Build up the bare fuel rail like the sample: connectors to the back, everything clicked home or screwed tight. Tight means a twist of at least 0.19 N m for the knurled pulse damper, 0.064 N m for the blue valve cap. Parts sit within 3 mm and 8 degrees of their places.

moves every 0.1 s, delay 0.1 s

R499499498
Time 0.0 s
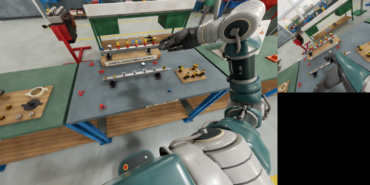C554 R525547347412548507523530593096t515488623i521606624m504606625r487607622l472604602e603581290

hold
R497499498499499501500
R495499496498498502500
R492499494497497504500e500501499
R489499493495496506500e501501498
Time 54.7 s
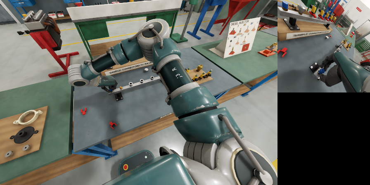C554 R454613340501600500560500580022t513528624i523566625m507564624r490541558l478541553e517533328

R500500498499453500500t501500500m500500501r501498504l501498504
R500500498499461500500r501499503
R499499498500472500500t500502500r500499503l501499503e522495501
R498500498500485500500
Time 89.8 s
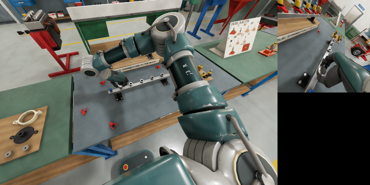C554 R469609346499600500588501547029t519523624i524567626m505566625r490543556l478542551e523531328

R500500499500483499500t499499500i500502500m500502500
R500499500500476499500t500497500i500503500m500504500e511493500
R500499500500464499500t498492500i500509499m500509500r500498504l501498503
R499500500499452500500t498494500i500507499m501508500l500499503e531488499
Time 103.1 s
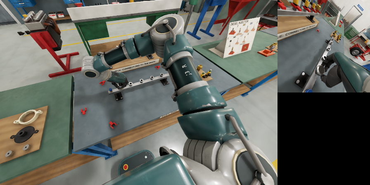C554 R470611345501600499590500544014t508531622i522566625m505556622r490543556l478542551e522532330

R497497505
Rt515525490i499483494m500497498
Rt506509498i500494499m500499500
R497497505501499501500t500499500i500501500m500501500
Rt501499500i499501500m500501500
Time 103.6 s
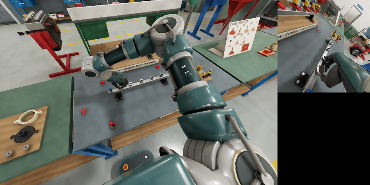C554 R470610345501600499590500544017t506530623i523567625m505556623r490543556l478542551e522532330

R497497504t502499500i500502500m500502500
R498494503501499500500t503499500i500502500m500502500
R500490502t504495500i500506500m500507500r500499501l500499501
R508485503501499501500t508489501i501511500m501515500r500499502l500500503
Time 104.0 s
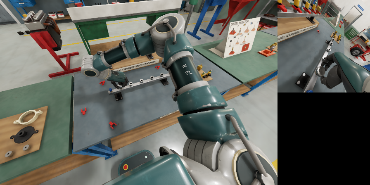C554 R470608346501600500589499545027t506524623i522571625m504563624r490543556l478542551e523531329

R518482503t510485501i501513500m502522500r500498506l500499504
R532484505504499502500t507489501i501508500m502514501r500499504l501498506e534485499
R543489507508499503500t502496500i501502500m501505501r500499507e545487498
R551494508511500504500t499501500i500498500m500499501l500500502e552492496
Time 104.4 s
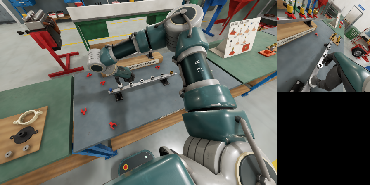C554 R483602349497600507589500546056t516511624i524582625m506581624r490541562l478540557e538525328

R554499509514500503500i500498500r500499503l500500502e554495493
R554500509517500502500r500500501
R554501508519499501500r500500501
R553501508519499500500l501499501e552512487
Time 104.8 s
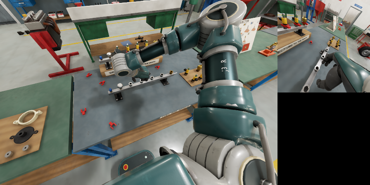C554 R506602355493595530589492545053t515513624i523580625m506580625r490540566l478540559e560525324

R552502509517499498500e554526486
R552502510514500496500e556535482
R553502510511500495500e556536475
R552501511506500493500e550533471
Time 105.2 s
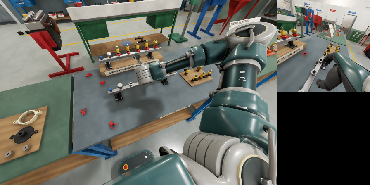C554 R530602360497587549588479543053t515513624i523580625m506580625r490540566l479539560e584537316

R552500512500500491500e544524468
R552500513493501491500
R552499514487502491500
R552499516481503491500
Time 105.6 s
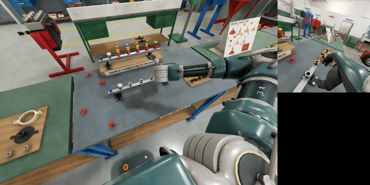C554 R554603366509591541585471544053t515513624i523580625m506580625r490540566l479539560e599545303

R553499517476503491500
R554499518471504492500
R553500518467505493500e494490506
R552500518466506494500
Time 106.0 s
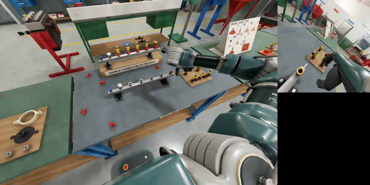C554 R578604372521598499585482550053t515513624i523580625m506580625r490540566l479539560e601544300

R550500517468506494500
R545504514473505495500
R538507511479504497500
R526508507486502498500
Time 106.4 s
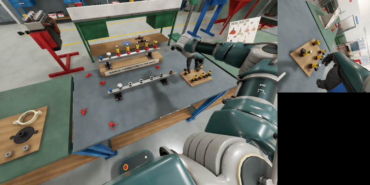C554 R598605377524588458588498547053t515513624i523580625m506580625r490540566l479539560e593541309

R515507503492501498500
R506505500
R502503499
R500502499
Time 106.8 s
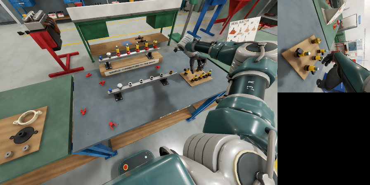C554 R602608378525584451589501546053t515513624i523580625m506580625r490540566l479539560e590543312

hold
hold
hold
hold
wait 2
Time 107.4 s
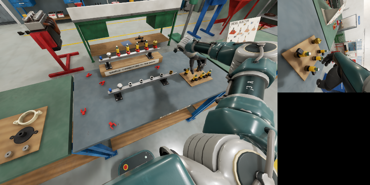C554 R602608378525584452589500546053t515513624i523580625m506580625r490540566l479539560e589543312

R499498498
hold
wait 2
R501503498t500505500i500495500m500495500
R502509499
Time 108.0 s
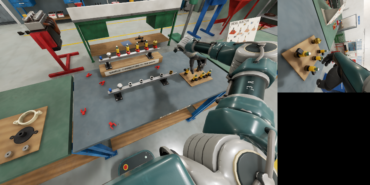C554 R602609378525584452589500546050t515514624i524579625m506579625r490540566l479539560e590543312

R504517499499501500500t500505500i500495500m500496500
R505523498t500504500i500495500m500496500
R505524497i500495500m500496500
R503521496t500503500i500495500m500496500
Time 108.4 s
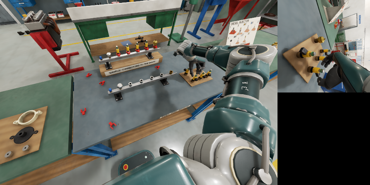C554 R605618378525583451589501545038t515519624i523572625m506573625r490540566l479539560e588547313

R502514496t500503500i500495500m500496500
R501507497t500503500i500495500m500496500
R500502497t500503500i500495500m500496500
Rt500504500i500495500m500496500
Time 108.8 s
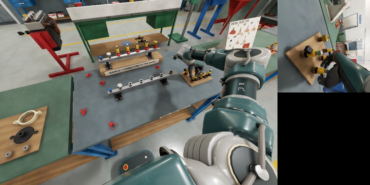C554 R605622377525584451589501545029t515523624i523566625m506568625r490540566l479539560e588548313

R499499498500499499500i500495500m500496500
R499499499500498499500t500504500i500495500m500496500
Rt500504500i500495500m500496500
R500498498500499500500t500504500i500494500m500496500
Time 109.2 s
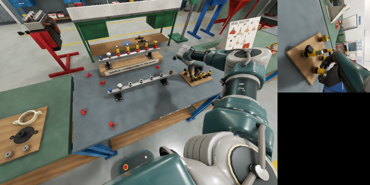C554 R605622377526583451588500547019t515527624i524560626m506563625r490540566l479539560e588548313

Rt500504500i500498500m500496500
R499499498501499500500t500499500i500500499m500496500
Rt500505499i499495498m500498499
Rt501515496i498490497m500495497r500500497l500500498
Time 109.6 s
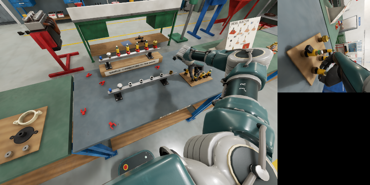C554 R605622377527584452588499548016t515527624i524558625m506560625r490540566l479539560e589548313

Rt502522493i498489497m500493496
Rm500492496r500500497l501500497
R499498498i498489496m500491496r500500497
R499495498500499500500i498488496m499490496r500500497l501501497
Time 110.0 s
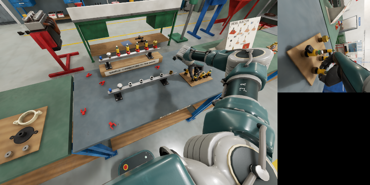C554 R605622377527584452588499548013t515530624i524557626m507560625r490540562l479539557e589548313

R498490497500498500500t502520493r500500497
R491483495502492500500t502521493i497488495r500500497l500500498
R483478493505485500500m500490495l500500498
R474478490509476500500t501522492r500501497l500500498
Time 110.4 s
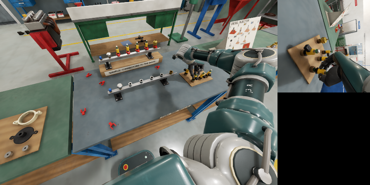C554 R602616376532585459581497559013t515530624i524556625m506559625r491540559l479540554e595546307

R466482488513469501500t502525491i498487495m500489495l500501498
R462487486515465502500t503527489i497486494m499488494
R461490486516463502500r499501499l500501499
R460491486516462503500l500501499
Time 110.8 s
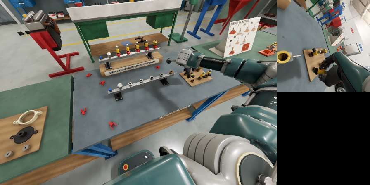C554 R587610373543590498543482588012t515531624i523555625m505559625r490541557l479541552e608549290

R460491486515462503500t503527490r499501499
R459491486514462503500
R457491486512461502500
R455491486509460501500
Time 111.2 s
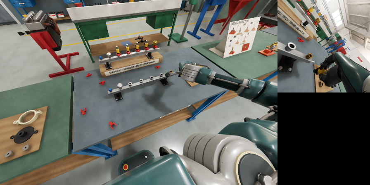C554 R569606370530588538491463593012t514531624i523555625m505559625r490542556l478541551e616556272

R453491486506459499500
R450490486503460495500
R447489487500461492500
R444488488499462489500
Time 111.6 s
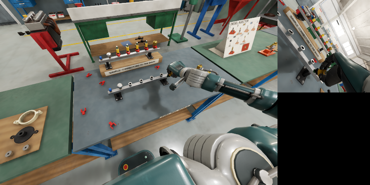C554 R547601365508584553439462570012t514531624i523555625m505559625r490542556l478541551e618555268

R443488488498463486500
R443488488498465484500
R443488488499465483500
R442488487501464485500
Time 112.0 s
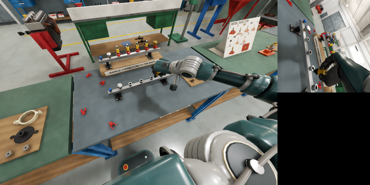C554 R523596360500585553406482528012t514531624i523555625m505559625r490542556l478541551e613552283

R443488486502464487500
R445490486503463490500
R447494487503462492500
R454501489502464496500
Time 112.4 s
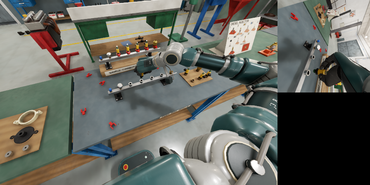C554 R498592355484584552403498474012t514531624i523555625m505559625r490542556l478541551e601550302

R463507491501468498500
R476511494500476500500
R486512496500484501500
R494510498501492500500
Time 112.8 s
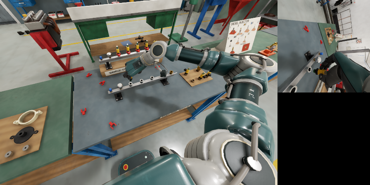C554 R486596352467584544419500441012t514531624i523555625m505559625r490542556l478541551e592553311

R498506498501497500500
Re499490501
R500501499e501489501
R499501499
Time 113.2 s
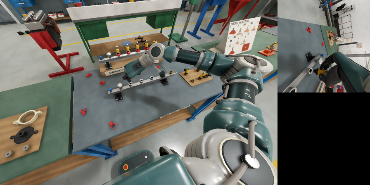C554 R486598352466584543421500439012t514531624i523555625m505559625r490542556l478541551e591552312

R499500499500500500500
hold
hold
hold
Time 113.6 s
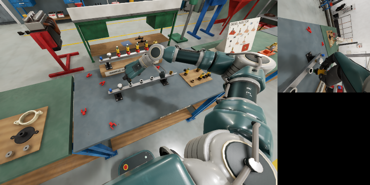C554 R486599352466584543421500439012t514531624i523555625m505559625r490542556l478541551e591551312

R499500498
hold
R500501498500498498500
R500502498500496496500
R500505499499495495500
R500507499499495496500
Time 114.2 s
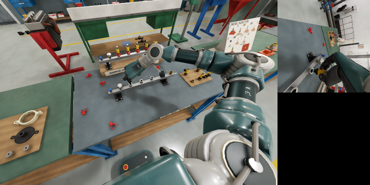C554 R486600352468585542424502436012t514531624i523555625m505559625r490542556l478541551e589551313

R500510499500497497500
R500513498
R500513498
R499512499
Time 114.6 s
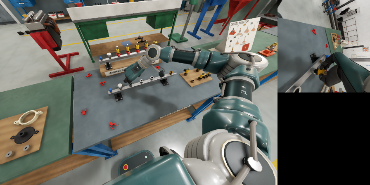C554 R486605352469586540426505433012t514531624i523555625m505559625r490542556l478541551e588553314

R499511499
R500512499
R500511500
hold
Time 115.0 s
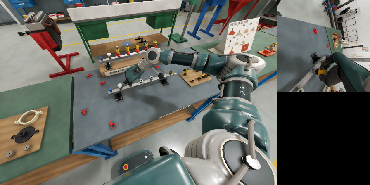C554 R486607353468586541426505433012t512530624i522555625m505559624r490542556l478541551e588554315

R499505500
R499500500
R499497500
R499495499
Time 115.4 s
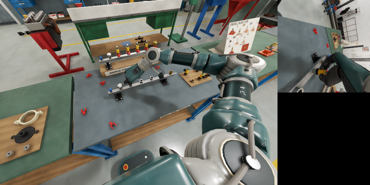C554 R486606352469586540426505433012t513530624i523555625m505559624r490542556l478541551e588553315

R499495499
hold
hold
R499497499t501514496i499493497m500493497
Rt499500500i500499500m500499500
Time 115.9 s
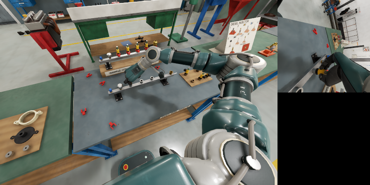C554 R486606352469586540426505433012t514530624i523556625m505560625r490542556l478541551e588553314

R499498499t500499500i500501500m500501500e501497500
Rt500499500i499501500m500501500e500497500
R500496498t500499499i499502499m500502499
R501492497t500498499i499502499m500502499
